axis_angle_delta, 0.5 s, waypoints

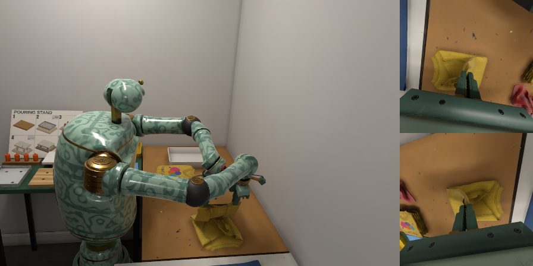R 575 -30 159, -6 26 -96, 21 -94 -27, 4. L 446 -50 158, -7 18 -98, -18 97 19, 4. Base. Camera 316 -1179 878, 7 94 -34, 100 -5 7

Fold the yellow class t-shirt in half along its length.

right position: 0.6 -2.8 -3.5; rotation: 0.96 -0.11 -0.25 0.1; gripper: 0.0
left position: 0.5 -2.8 -3.6; rotation: 0.00 -0.99 -0.16 0.1; gripper: 0.0
base: 0.0 0.0 0.0
